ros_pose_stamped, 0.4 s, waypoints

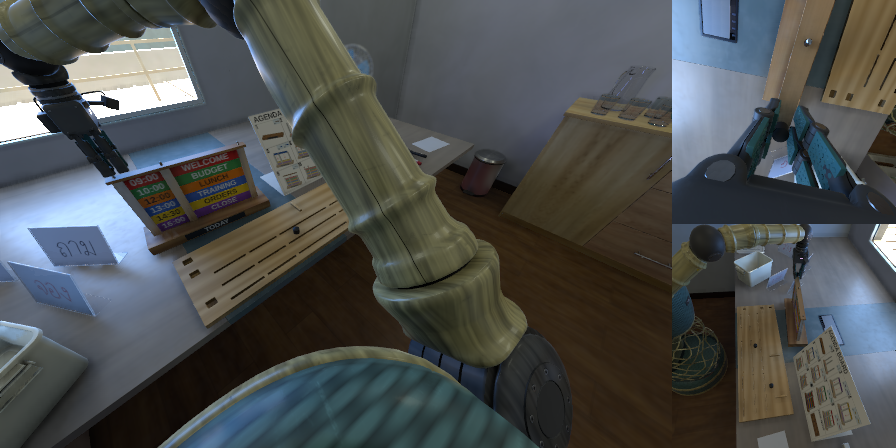R 848 100 267, 0 0 -100, -100 -2 0, 20. Camera 116 -49 546, 58 -43 -69, -59 -81 0
pose: {position: {x: 0.8484, y: 0.1004, z: 0.2669}, orientation: {x: 0.714, y: -0.700, z: 0.001, w: 0.002}}
gripper: {position: 0.0205}

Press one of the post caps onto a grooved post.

pose: {position: {x: 0.8486, y: 0.1002, z: 0.2610}, orientation: {x: 0.714, y: -0.700, z: 0.001, w: 0.002}}
gripper: {position: 0.0008}
